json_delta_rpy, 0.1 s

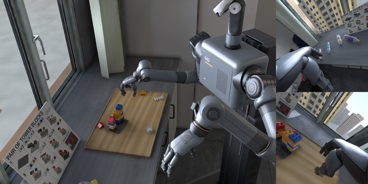R 363 -526 127, 3 0 -100, 74 -67 2, 48, tips 17 14 123, 26 79 125, 6 79 125, -13 40 66. L 511 326 424, 0 0 -100, -100 0 0, 96, tips 17 13 122, 29 -106 123, 6 -107 125, -18 -107 121. Base. Camera 899 954 1240, -31 -76 -58, -91 42 -7

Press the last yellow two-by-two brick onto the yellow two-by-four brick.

{"right": {"position": {"x": -18.1, "y": -13.5, "z": -7.6}, "rotation": {"roll": 0.0, "pitch": 0.0, "yaw": 1.5}}}
